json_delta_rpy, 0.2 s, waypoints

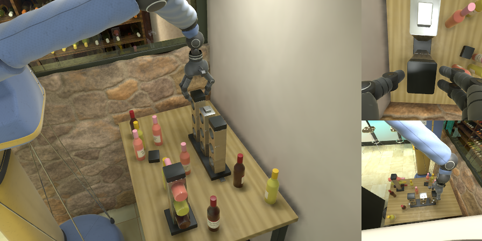R 837 -19 302, 0 -1 -100, -100 1 0, 68, tips 0 -46 176, 15 44 177, -15 44 177. Base. Camera 464 -1070 1010, 20 77 -61, 95 -31 -8

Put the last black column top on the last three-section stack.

{"arm": {"position": {"x": 0.6, "y": -0.1, "z": 12.4}, "grip": 0.57, "thumb": {"thumb_x": 0.0, "thumb_y": -12.0, "thumb_z": 1.0}, "index": {"index_x": 0.0, "index_y": 12.0, "index_z": 1.0}, "middle": {"middle_x": 0.0, "middle_y": 12.0, "middle_z": 1.0}}}
